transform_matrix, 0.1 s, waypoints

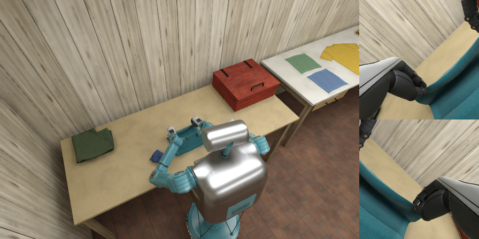R 587 -104 883, 38 3 -92, 92 7 38, 0, tips 16 42 122, 21 57 125, 4 55 124. L 586 97 884, 38 -3 -92, -92 6 -38, 0, tips 14 -38 125, 20 -51 126, 4 -52 126. Base. Camera -349 408 2299, 57 -24 -78, -43 -90 -4
right matrix: -0.079 0.920 0.383 0.587 0.997 0.074 0.027 -0.104 -0.003 0.384 -0.923 0.883; gripper: 0.000; thumb: 0.016 0.042 0.122; index: 0.021 0.057 0.125; middle: 0.004 0.055 0.124
left matrix: -0.062 -0.922 0.381 0.586 -0.998 0.057 -0.025 0.097 0.001 -0.382 -0.924 0.884; gripper: 0.000; thumb: 0.014 -0.038 0.125; index: 0.020 -0.051 0.126; middle: 0.004 -0.052 0.126
base: 0.000 0.000 0.000

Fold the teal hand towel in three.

right matrix: -0.078 0.919 0.388 0.566 0.997 0.072 0.028 -0.104 -0.002 0.389 -0.921 0.885; thumb: 0.017 0.053 0.118; index: 0.020 0.047 0.121; middle: 0.005 0.052 0.123
left matrix: -0.061 -0.919 0.390 0.565 -0.998 0.057 -0.023 0.097 -0.001 -0.391 -0.920 0.887; thumb: 0.017 -0.058 0.117; index: 0.019 -0.036 0.119; middle: 0.005 -0.045 0.122
base: 0.000 -0.001 0.000
